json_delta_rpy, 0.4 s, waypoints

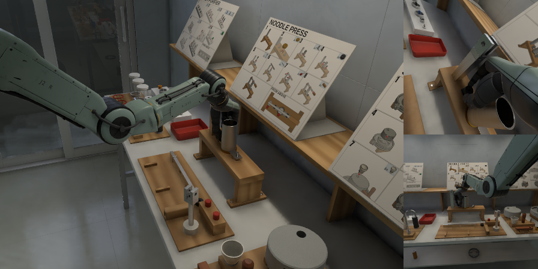R 747 310 146, 0 0 -100, 78 62 0, 13, tips 18 34 149, 21 77 150, 8 54 84, -14 50 75. Camera 280 -692 746, 32 81 -49, 94 -35 2

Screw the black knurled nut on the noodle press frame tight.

{"arm": {"position": {"x": 0.1, "y": -0.3, "z": 0.1}, "rotation": {"roll": -0.1, "pitch": 0.0, "yaw": 0.0}, "grip": 0.07, "thumb": {"thumb_x": -16.0, "thumb_y": 4.7, "thumb_z": 0.0}, "index": {"index_x": 16.4, "index_y": -4.3, "index_z": 0.0}, "middle": {"middle_x": 0.0, "middle_y": -0.1, "middle_z": -0.4}, "ring": {"ring_x": 0.0, "ring_y": 0.0, "ring_z": 0.1}}}
